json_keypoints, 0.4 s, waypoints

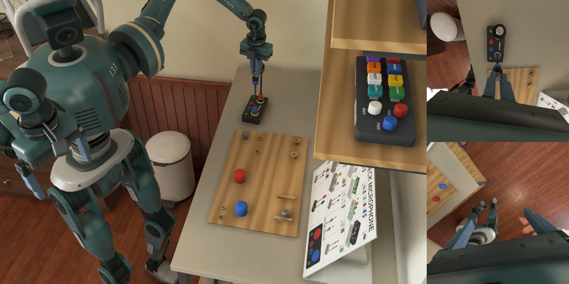R 321 -265 533, 0 0 -100, 0 -100 0, 110. L 233 602 239, 0 0 -100, 99 10 0, 11. Base. Camera 931 -518 1152, -46 55 -69, 80 59 -6
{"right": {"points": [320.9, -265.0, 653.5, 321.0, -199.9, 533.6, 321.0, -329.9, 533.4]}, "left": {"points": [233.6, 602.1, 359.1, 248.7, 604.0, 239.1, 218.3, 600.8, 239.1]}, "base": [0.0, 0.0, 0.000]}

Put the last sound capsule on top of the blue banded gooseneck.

{"right": {"points": [321.0, -264.6, 654.1, 321.1, -199.5, 534.2, 321.0, -329.5, 534.1]}, "left": {"points": [233.4, 601.9, 355.1, 243.4, 603.5, 235.1, 223.6, 601.3, 235.1]}}
